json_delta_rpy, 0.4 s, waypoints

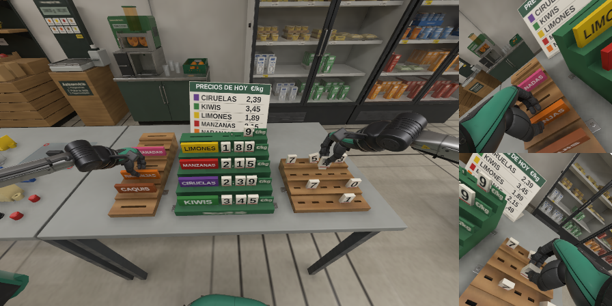R 532 -274 175, 7 3 -100, 99 9 7, 7, tips 15 36 124, 24 58 125, 7 58 125, -10 42 56, -22 42 51. L 484 401 94, 8 0 -100, -99 -13 -8, 21, tips 14 -29 124, 24 -65 125, 7 -65 125, -10 -40 66, -21 -39 60. Base. Head 6 38. Camera 116 9 544, 74 8 -67, 11 -99 -1

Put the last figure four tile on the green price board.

{"right": {"position": {"x": 48.0, "y": 129.5, "z": 56.8}, "rotation": {"roll": 0.0, "pitch": 0.0, "yaw": 0.1}, "grip": 0.00, "thumb": {"thumb_x": 1.4, "thumb_y": 15.9, "thumb_z": -5.9}, "index": {"index_x": -0.7, "index_y": -7.1, "index_z": -2.9}, "middle": {"middle_x": -0.6, "middle_y": -7.8, "middle_z": -3.7}, "ring": {"ring_x": -0.1, "ring_y": 0.2, "ring_z": -0.1}, "little": {"little_x": 0.7, "little_y": -0.8, "little_z": 0.5}}, "left": {"position": {"x": 0.0, "y": 0.1, "z": -0.1}, "grip": 0.23, "thumb": {"thumb_x": 0.1, "thumb_y": 0.1, "thumb_z": 0.0}, "index": {"index_x": 0.0, "index_y": -0.1, "index_z": 0.0}, "middle": {"middle_x": 0.0, "middle_y": -0.1, "middle_z": 0.0}, "ring": {"ring_x": -0.1, "ring_y": 0.0, "ring_z": -0.5}, "little": {"little_x": 0.2, "little_y": -0.1, "little_z": 0.0}}}
